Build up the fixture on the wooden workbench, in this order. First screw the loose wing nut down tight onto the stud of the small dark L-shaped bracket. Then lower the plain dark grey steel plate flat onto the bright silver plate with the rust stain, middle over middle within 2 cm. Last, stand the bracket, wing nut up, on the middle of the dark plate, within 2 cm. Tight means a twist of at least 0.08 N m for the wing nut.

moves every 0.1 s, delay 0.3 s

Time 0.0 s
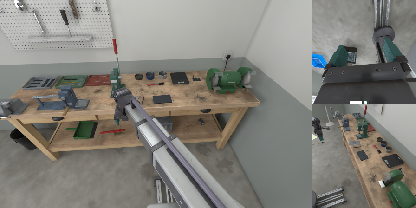C543 R461654376500600500600500506094e474606355

hold
B503500500
B511500500
B523500500
B534501500
B545501499
B553500499
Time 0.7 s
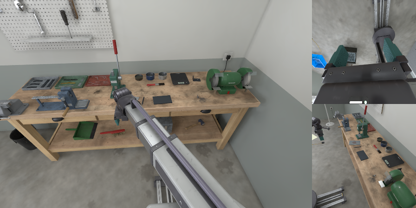C543 R461654377500600500600500506094e474606356

B560501499
B565501500
B569501500
B570501500
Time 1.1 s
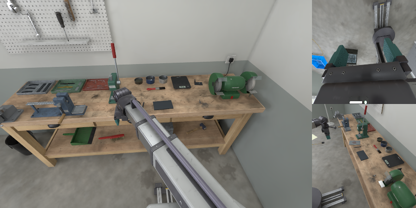C543 R460654376500600500600500506094e474606353

B569501499
B566501499
B561501499
B555501500
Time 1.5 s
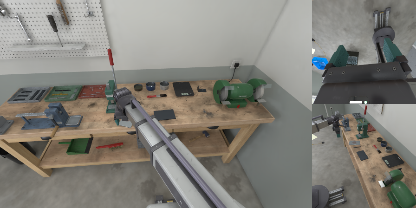C543 R461654376500600500600500506094e475606355

B546501500
B537501500
B526500499
B514500500
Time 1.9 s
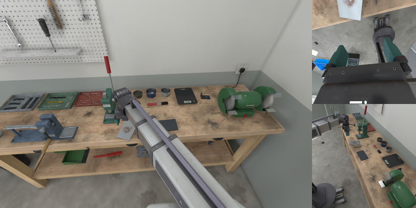C543 R461654376500600500600500506094e475606352

hold
hold
hold
hold
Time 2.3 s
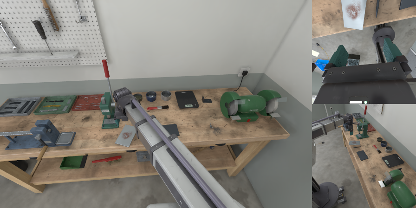C543 R460654376500600500600500506094e474606355

hold
hold
hold
R512500509501500500497
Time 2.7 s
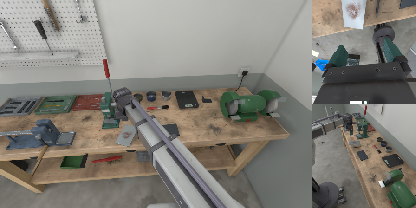C543 R461654376500600500600500506094e474606355

R526500518502501500493
R540500528504501500500
R548500533504501500491
R552500536505501499500
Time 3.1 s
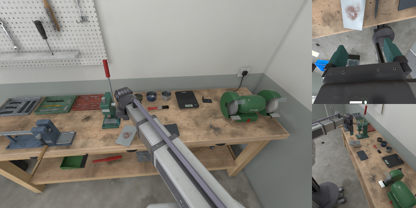C543 R465654380500600501600500505092e479606358

R553500537505502499496
R552499537505502499500
R552499537505501499495
R552499537505501499500
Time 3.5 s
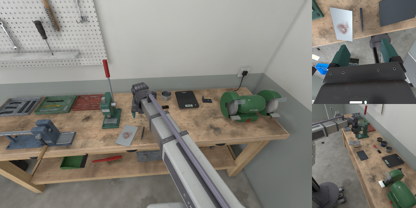C543 R485654394500600508600500504079e495606367

R553499537505501500496
R552499537505502500500
R552499537505502499495
R553498538506502499500
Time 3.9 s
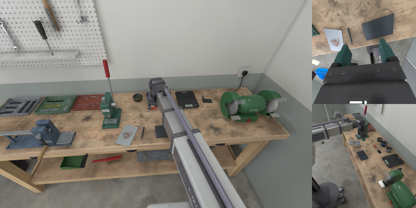C543 R504654407500599513600499502070e508606375

R552498537506501499496
R553498537505501499500
R552498537505501500495
R553498538505502500500
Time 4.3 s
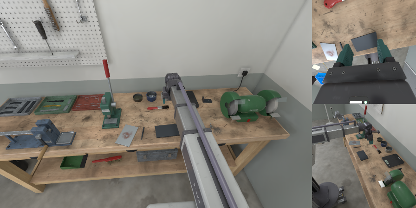C543 R525653422501598520600499500061e525606386

R553498537505502499496
R552498538505501499500
R551497537505501500496
R553497538505501500500
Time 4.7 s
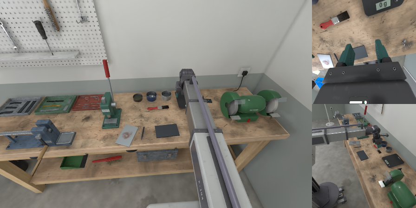C543 R549653439502596527600499497052e547606400

R552497537505502500495
R552497537505502500500
R552497537505501500496
R553497537505501499500
